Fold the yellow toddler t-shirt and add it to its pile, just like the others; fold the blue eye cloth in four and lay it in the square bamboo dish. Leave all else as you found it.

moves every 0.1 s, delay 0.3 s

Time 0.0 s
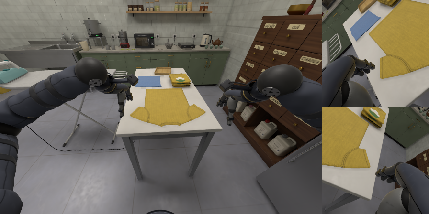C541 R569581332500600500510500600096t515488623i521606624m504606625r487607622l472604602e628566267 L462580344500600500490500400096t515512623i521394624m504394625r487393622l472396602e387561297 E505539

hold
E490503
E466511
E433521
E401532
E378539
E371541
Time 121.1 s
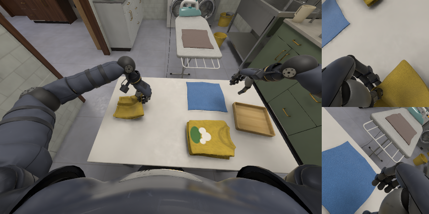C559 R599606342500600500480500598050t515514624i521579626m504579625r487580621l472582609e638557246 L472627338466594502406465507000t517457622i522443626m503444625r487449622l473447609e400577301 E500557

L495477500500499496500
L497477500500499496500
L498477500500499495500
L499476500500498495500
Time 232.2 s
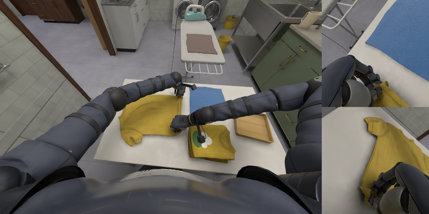C559 R525653302504600500402503519000t517544622i521559626m504557625r487552622l472554610e613560293 L535652364498599483449484415000t517454621i523442626m504445624r487448622l472446610e457587309 E500557

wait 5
R499501499500500499500 L500501500501499500500
R498502499499500498500 L500503500503498500500
R497503499499500497500 L499505501504497500500
R497504499500500496500 L498505501505497500500
R497505498500500496500 L498505501505497500500
R497504498500500497500t502521490 L499505501505497499500
R497503499500500497500 L500504501504497499500
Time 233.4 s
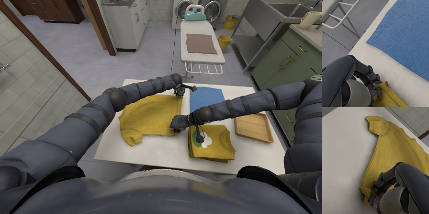C559 R525654302506600499402506519000t517544622i521559626m504557625r487552622l472554610e611560295 L535654364498599486451487414000t517454621i523442626m504445624r487448622l472446610e456587309 E500557

R498503499i499483493 L500503501503497500500t501481491m500505498
Rt501514493i499486495m501494497r500501500l500501500 L500502502t500487495i497513495m500503499r500499500l500499500
Rt499501499i500494498m500499499r500505500l500505500 L501501502t499501500i498504498m500498500r500494500l500495500
R501500499t498491502i500499499m500502500r500507499l501506500 L501500503t498511503i499499500m500496501r500493500l500492500
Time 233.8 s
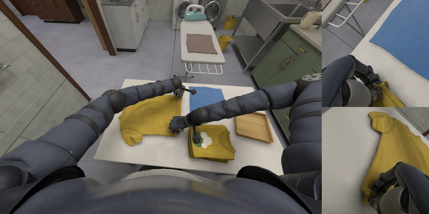C559 R524656301511599499402511519000t517544622i521559626m504557625r487552622l472554610e609562297 L535656365500600493455494411000t517454621i523442626m504445624r487448622l472446610e454589308 E500557

Rt498488503i500502500m500505500r500507499l500508500 L501500503t499513503i500497500m500494501r500492500l500495499
R501500499t499488502i500505500m500505500r500506500 L501500503t499513502i500494500m500494501r500494500l500494500
Rm500504500r500505500l500506500 L501500502t500510501i500496500l500495500
R501499500i500504500m500503500r500504500l500504500 L501500502t500510500i500496500m500496500r500496500l500494500
